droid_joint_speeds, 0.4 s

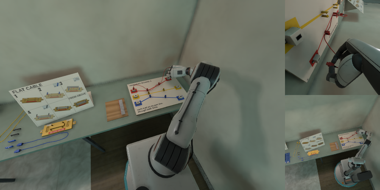R joints 47 57 70 -83 -84 11, 732 -372 891, 85 -6 -53, 7 100 -1, 2, tips 25 49 154, 26 81 157, 9 64 88, -14 62 79, -31 59 72. Torso joints 518. Base. Camera 13 133 1580, 59 -18 -79, -29 -96 0

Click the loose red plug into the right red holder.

[0.00, 0.01, -0.01, 0.00, -0.01, 0.01, 1.00, -0.006, -0.035, 0.021, -0.007, 0.028, 0.023, 0.000, 0.001, -0.004, -0.002, 0.002, -0.004, -0.002, 0.003, -0.006, 0.000, 0.000, 0.000, 0.000]
